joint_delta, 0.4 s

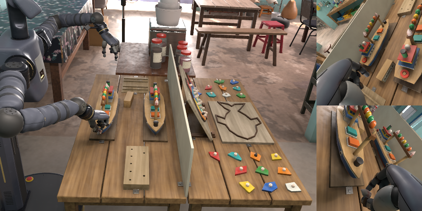R joints 86 83 -106 137 63 -34 12, 391 -212 89, 12 5 -99, 64 76 12, 3, tips 15 35 124, 16 62 125, 7 45 65, -10 42 57, -22 42 52. L joints 113 86 -97 122 102 -65 -4, 435 312 243, 0 0 -100, -77 64 0, 47, tips 15 -4 124, 15 -89 125, 7 -43 74, -10 -40 66, -21 -39 59. Torso joints 656. Camera 467 -1463 914, 13 87 -48, 99 -11 6

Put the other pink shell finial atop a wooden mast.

R530486500458718543466497t500506498i500495499m500500500r500500500l500500500 L500500500500500499500499t500500500i500500500m500500500r500499499l500500500 T499
